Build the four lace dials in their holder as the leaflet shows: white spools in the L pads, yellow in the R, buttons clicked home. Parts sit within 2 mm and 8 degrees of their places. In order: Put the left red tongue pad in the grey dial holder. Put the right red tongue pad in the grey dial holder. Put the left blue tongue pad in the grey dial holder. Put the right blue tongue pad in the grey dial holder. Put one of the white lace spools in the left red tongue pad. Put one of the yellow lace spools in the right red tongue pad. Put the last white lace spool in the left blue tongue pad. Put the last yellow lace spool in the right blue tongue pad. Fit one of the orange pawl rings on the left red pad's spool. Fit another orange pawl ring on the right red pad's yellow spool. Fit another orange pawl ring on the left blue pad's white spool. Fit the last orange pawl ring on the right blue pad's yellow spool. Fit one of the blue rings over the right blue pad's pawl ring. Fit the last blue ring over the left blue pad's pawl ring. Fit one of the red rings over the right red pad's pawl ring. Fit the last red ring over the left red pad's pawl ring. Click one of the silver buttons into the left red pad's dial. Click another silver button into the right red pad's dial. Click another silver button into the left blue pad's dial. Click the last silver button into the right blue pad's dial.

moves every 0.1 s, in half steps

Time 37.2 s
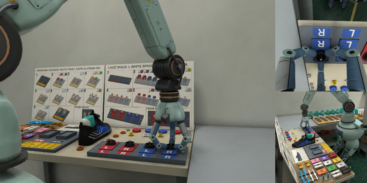C506 R523563413500600500430500572026t500478631i518509632m481510631e485428383

hold
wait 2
R500502500
hold
R500502500500498500500
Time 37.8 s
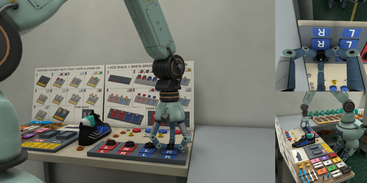C506 R523563413500600500430500571026t500478631i518509632m481510631e485428383

R500504500
hold
hold
R500498500
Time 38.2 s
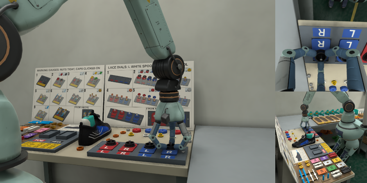C506 R523563413501600500430501571026t500478631i518509632m481510631e485428383

R500492500
R500492500t500502500i495498498m504496498
Ri497499498m503497498
hold
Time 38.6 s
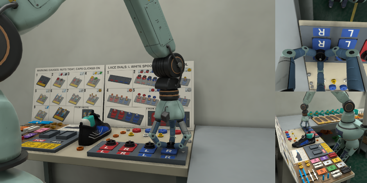C506 R523562413500600500430500571027t500477633i518509632m480509631e484427382

hold
R500500500498498500500
R500500500496496501500
R500502500496496499500
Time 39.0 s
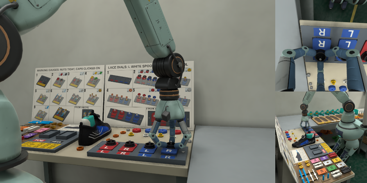C506 R523562412500600498428502570027t500477633i518509631m480509631e484427382

R500506500
R500508500500498500500
R500506500t500503498i498498499
R500504500
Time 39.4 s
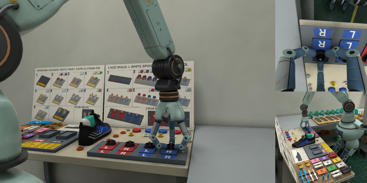C506 R523563413501600498427502569027t500478632i518510631m480509632e485428383

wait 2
Rt500501500i499499500m502499499
Rt500501500i499500500m501500500
Rt500498500i502501500m498501500
Rt500496500i504502500m497502500
hold
Ri503502500
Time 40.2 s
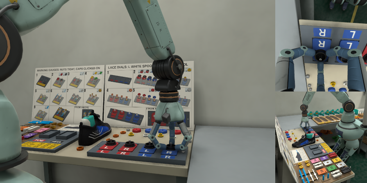C506 R523563413501600498427502569033t500474632i521511631m478511632e485428383

Ri502502501m499501501
Rt500499501m499502501
R500496502i501501501
R502486508
R505482524m500501500
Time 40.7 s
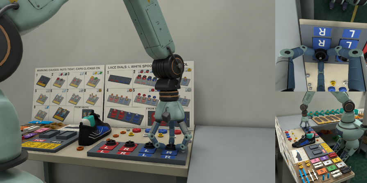C506 R523562413501600498427502569037t500473633i523513632m476513633e484428383

R509482547500498500500i501501500
R514486571502494500500
R520488590502492500500
R521492598502492502500
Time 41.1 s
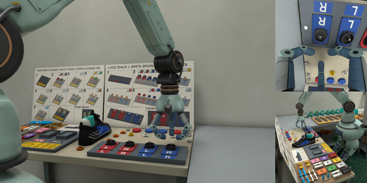C506 R526559428501600498425502566038t500473633i523514632m477513633e484431388

R522494602502492502500
R521498596502492500500
R518502582502494500500
R512508561502496500500
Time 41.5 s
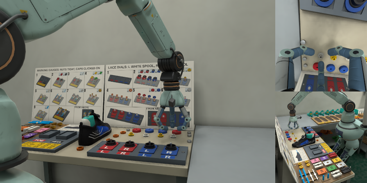C506 R531558448500600499421501562038t500473633i523514632m477513633e486442396

R507514537502496500500
R504512518
R502506508
R500502502
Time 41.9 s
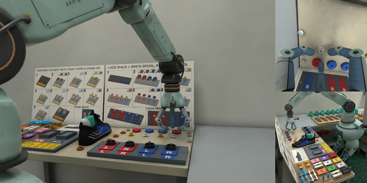C506 R532560454500600499420501560038t500473633i523514632m477513633e487447399

hold
hold
R500506500t500511500i491495500m509495500
R502516500t500502499i498499499m503499499
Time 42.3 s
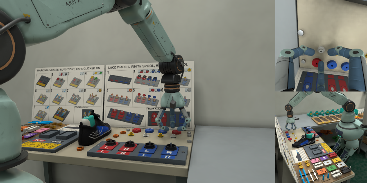C506 R532560454500600500420500560038t500473633i523514632m477513633e487448399

R502520500t500503500i497498500m503498500
R500520500t500502500i496498500m504497500
R498518500t500503501i497498501m504498501
R500514500t500504500i496498500m504498500
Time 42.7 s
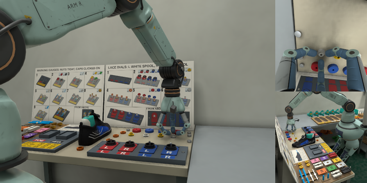C506 R532565454500600500420500560023t500480633i517510633m483509633e488450400

Rt500499500i500499500m501500500
Rt500502499i497498498m504498498
Rt500503500i498499500m501499500
Rt500502499i497499499m503498498
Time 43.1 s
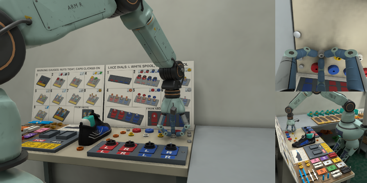C506 R532566454500600500420500560018t500482632i515508632m487508632e488451400

Rt500504500i497498501m503498500
Rt500504500i497498500m504498500
Ri497498501m503498501
Rt500504500i496498500m504498500
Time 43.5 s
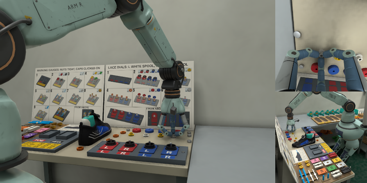C506 R532566454500600500420500560010t500486632i512507632m490506632e488451400

Rt500504500i496498500m504498500
Rt500500499i499500500m501500500
Rt500501498i496498497m503498497
Rt500502498i495497496m504497496
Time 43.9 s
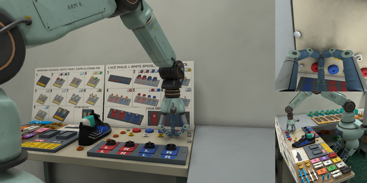C506 R532566454500600500420500560007t500487632i510506633m491505633e488450400

hold
R498492500m504498497
R496482499t500503498i495497496m505497496
R482472491t500504498i494497496
